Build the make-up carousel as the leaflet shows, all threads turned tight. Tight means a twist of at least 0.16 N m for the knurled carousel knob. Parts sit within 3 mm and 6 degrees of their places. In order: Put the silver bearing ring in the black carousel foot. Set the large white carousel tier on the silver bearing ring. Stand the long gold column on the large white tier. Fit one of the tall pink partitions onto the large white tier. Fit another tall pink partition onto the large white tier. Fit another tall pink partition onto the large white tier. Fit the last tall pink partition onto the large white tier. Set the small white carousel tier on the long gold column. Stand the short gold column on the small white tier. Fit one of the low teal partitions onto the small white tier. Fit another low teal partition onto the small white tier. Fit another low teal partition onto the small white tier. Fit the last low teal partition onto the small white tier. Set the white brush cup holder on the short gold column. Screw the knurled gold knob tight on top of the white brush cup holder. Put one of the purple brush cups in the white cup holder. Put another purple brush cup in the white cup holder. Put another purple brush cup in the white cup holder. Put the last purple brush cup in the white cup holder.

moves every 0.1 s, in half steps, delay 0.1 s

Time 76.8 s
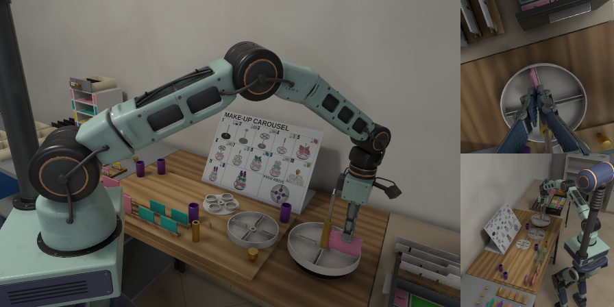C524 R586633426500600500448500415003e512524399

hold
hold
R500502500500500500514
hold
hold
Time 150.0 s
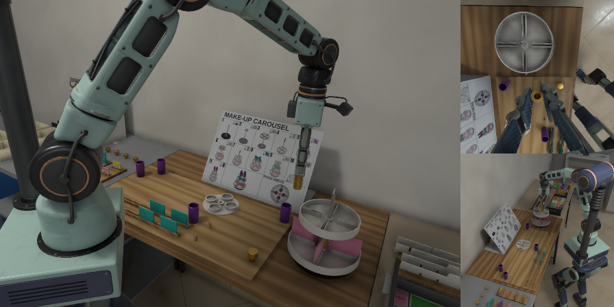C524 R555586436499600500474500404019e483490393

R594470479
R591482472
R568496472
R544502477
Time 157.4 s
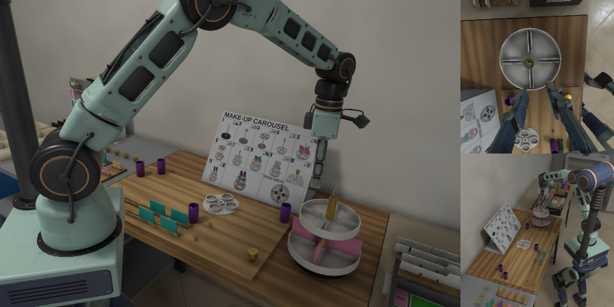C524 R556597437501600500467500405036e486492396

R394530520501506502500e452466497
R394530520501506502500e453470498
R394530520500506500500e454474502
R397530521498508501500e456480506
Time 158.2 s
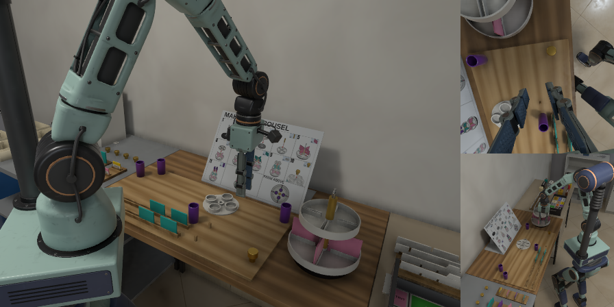C524 R509611445501600500458500409036e466482397

R395530521501506502500
R399530520500506500500
R397532521500506500500
R396536519501506502500
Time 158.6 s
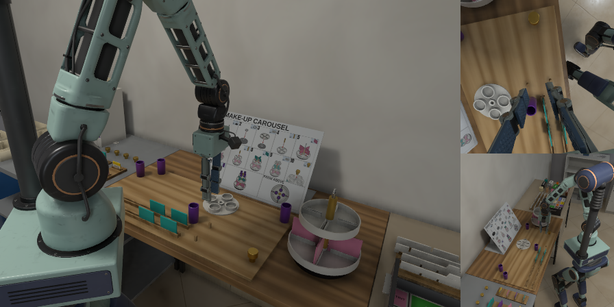C524 R486618449501600500454500411036e458480401

R400542514501506502500
R402550509501506502500
R416548505501506502500
R441538502
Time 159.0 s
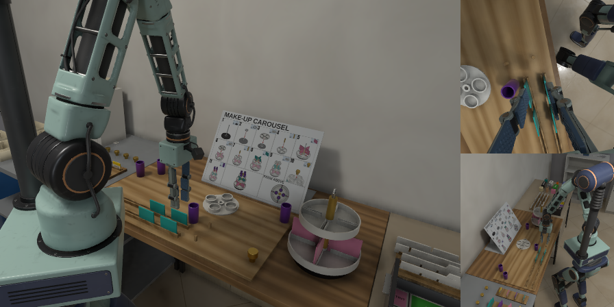C524 R466628451501600500450500414036e455482409

R464526499501502502500
hold
hold
hold
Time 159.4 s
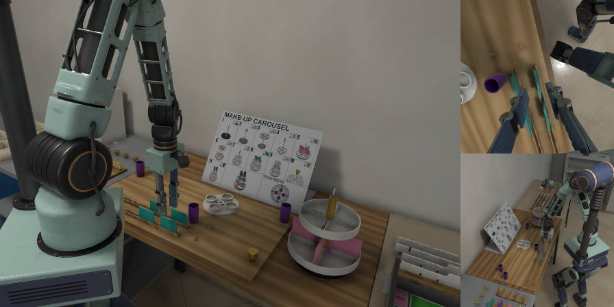C524 R461631451500600500449500414036e454483412

R500500500
R498514501500502500484
R498542501500504500500
R500556500
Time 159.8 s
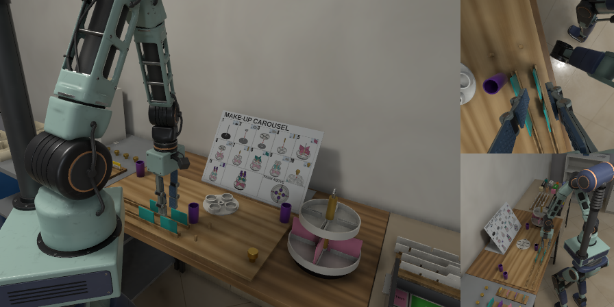C524 R461635451500600500447500415027e455485416

R500556500
R500538500
R500518500
hold
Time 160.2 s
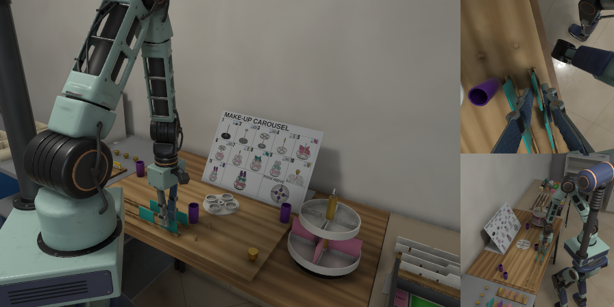C524 R461644451500600500447500415020e457490424

hold
R500500500500500500480
hold
hold
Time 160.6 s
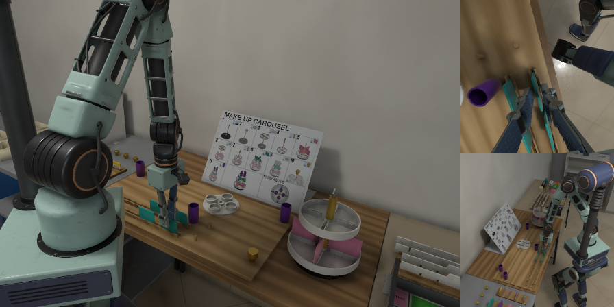C524 R461644451500600500447500415009e457490424

hold
hold
hold
R500496500
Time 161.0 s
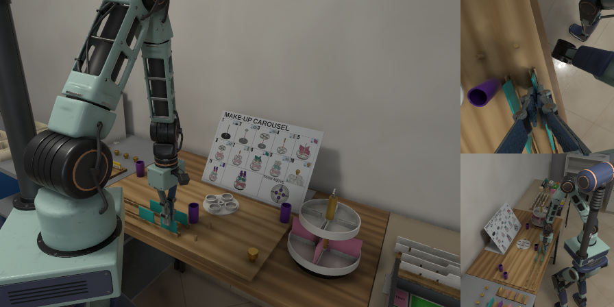C524 R461644451500600500447500415003e457490424

R500474500
R504448498
R519426493
R540422487
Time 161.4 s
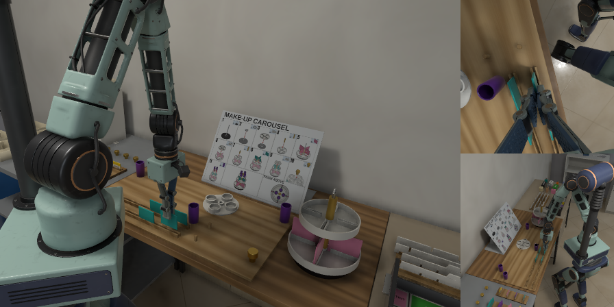C524 R463633451500600500447500415003e455484414

R567440477
R587460469
R596474465
R597480462e529498468
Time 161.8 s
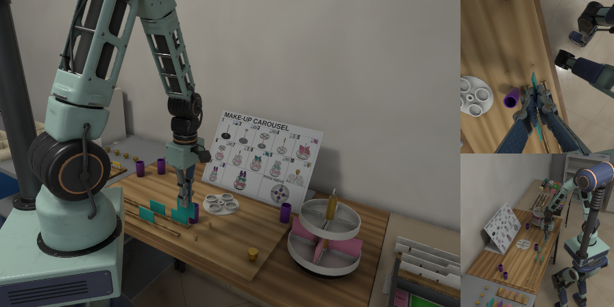C524 R480623445499600500447500415003e458480401

R597480462e531502472
R598480464
R598480464
R598480464
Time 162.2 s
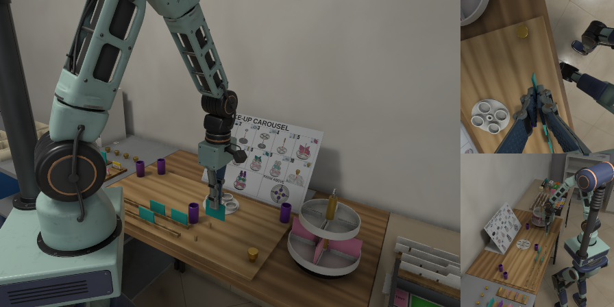C524 R502619437499600501447500415003e465481396

R595480463
R595480463
R596480465
R596480465
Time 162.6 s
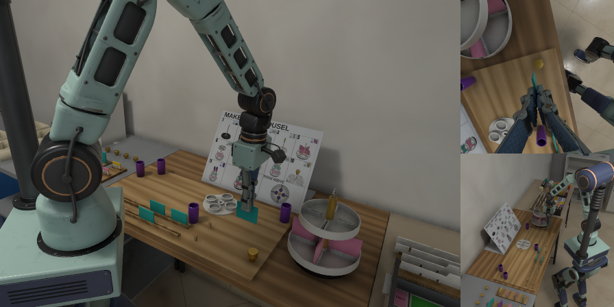C524 R523614430499600500447500415003e472483392

R596480465
R596480465
R597478462
R597478462
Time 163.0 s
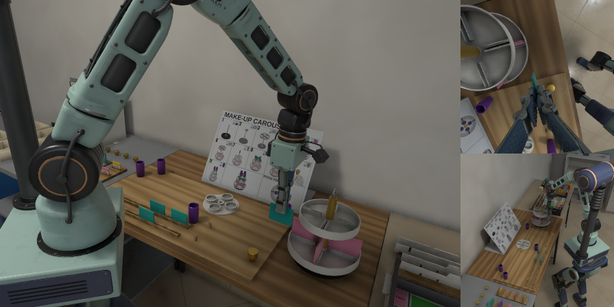C524 R544609422499600500448500415003e481488390

R596480465
R598482469
R601484480
R601488498e560554500
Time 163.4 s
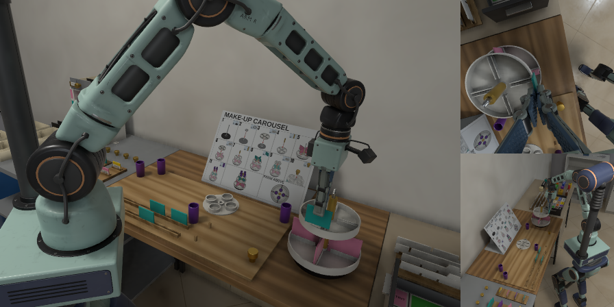C524 R566605416499600501447500415003e493496388

R593496527e560564514
R582504547
R558506552
R538504542
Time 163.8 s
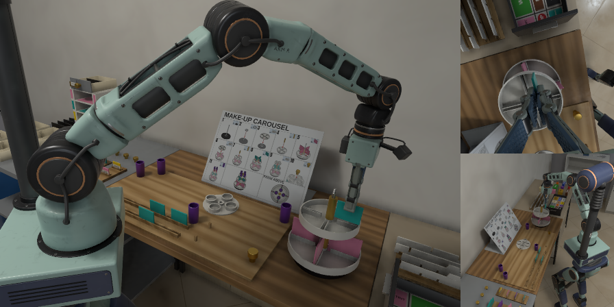C524 R583605424499600500448500415003e505511393

R518502523
hold
hold
hold
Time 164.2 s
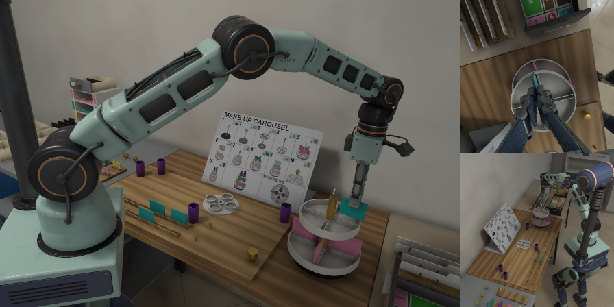C524 R586606426500600501448501415003e506514395

R492506506
R483512510
R486518509
R495520503
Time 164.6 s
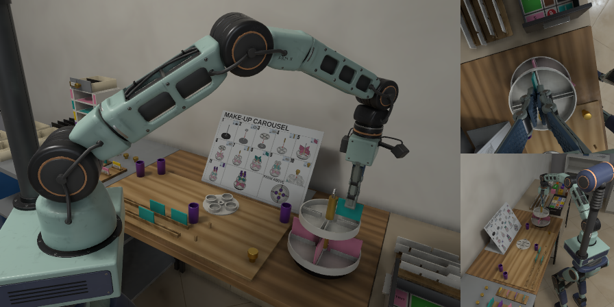C524 R583608428500600501447501415003e505512395

R502520499
R504516498
R502516499
R499520498
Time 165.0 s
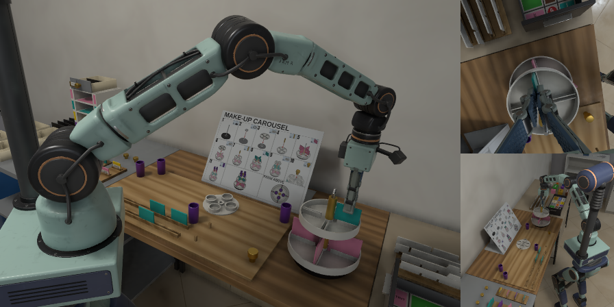C524 R584612428500600501447501415003e507514396

R498514501
R500504500
hold
hold
hold
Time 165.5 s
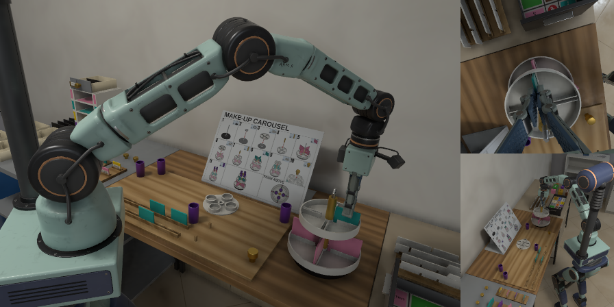C524 R583614428500600501447501415003e507514396

R500500500500500500514
hold
hold
hold
R500496500
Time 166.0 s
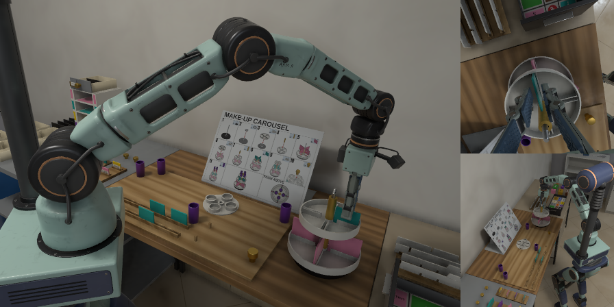C524 R583614428500600501447501415020e507514396

R498472501
R497444504
R490418511
R477408518
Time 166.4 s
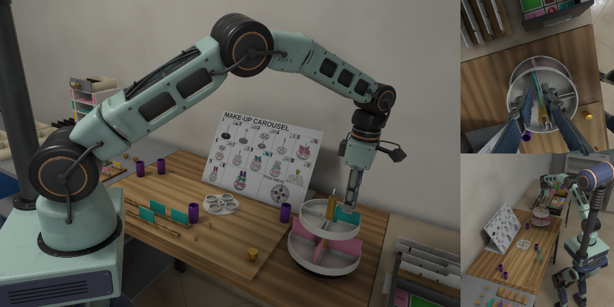C524 R583605428500600501447501415020e504510396

R453424527
R431452531
R414488534
R406516536
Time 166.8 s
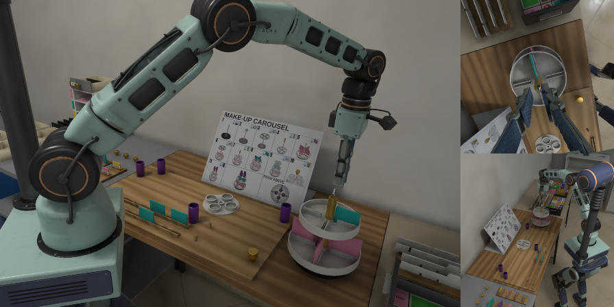C524 R571591434501600501448501415020e493498396

R402528536
R402528536
R399530535e456468501
R401530534
